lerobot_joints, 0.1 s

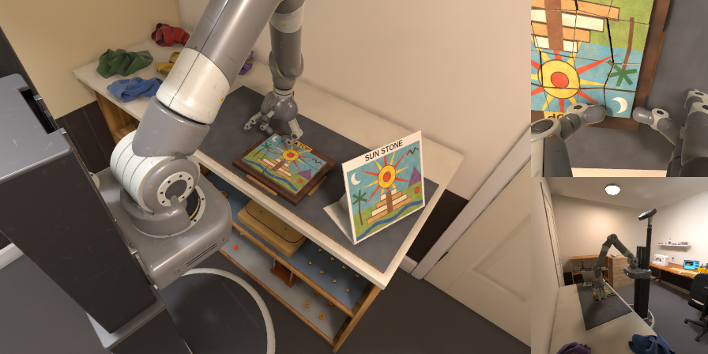R joints -2 40 21 111 -28 38 -79, 537 180 842, -1 5 -100, -23 97 5, 39, tips 0 -32 158, 30 105 171, 0 30 161, -30 111 169. Torso joints 764. Base. Camera -64 -411 1570, 46 49 -74, 75 -66 3
{"j1.pos": -1.9, "j2.pos": 39.5, "j3.pos": 20.7, "j4.pos": 110.7, "j5.pos": -28.4, "j6.pos": 37.8, "j7.pos": -79.1, "grip.pos": 26, "thumb_x.pos": 0.0, "thumb_y.pos": -32.5, "thumb_z.pos": 157.8, "index_x.pos": 30.3, "index_y.pos": 105.5, "index_z.pos": 171.4, "middle_x.pos": 0.0, "middle_y.pos": 29.7, "middle_z.pos": 160.6, "ring_x.pos": -30.3, "ring_y.pos": 110.6, "ring_z.pos": 168.5, "t1.pos": 764.3, "forward.pos": 0.0, "left.pos": 0.0, "turn_left.pos": 0.0}

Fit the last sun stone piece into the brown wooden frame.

{"j1.pos": -1.9, "j2.pos": 39.5, "j3.pos": 20.7, "j4.pos": 110.7, "j5.pos": -28.4, "j6.pos": 37.9, "j7.pos": -79.2, "grip.pos": 26, "thumb_x.pos": 0.0, "thumb_y.pos": -32.9, "thumb_z.pos": 158.0, "index_x.pos": 30.3, "index_y.pos": 118.6, "index_z.pos": 162.0, "middle_x.pos": 0.0, "middle_y.pos": 29.9, "middle_z.pos": 160.5, "ring_x.pos": -30.3, "ring_y.pos": 118.1, "ring_z.pos": 162.6, "t1.pos": 764.3, "forward.pos": -0.1, "left.pos": 0.0, "turn_left.pos": 0.0}
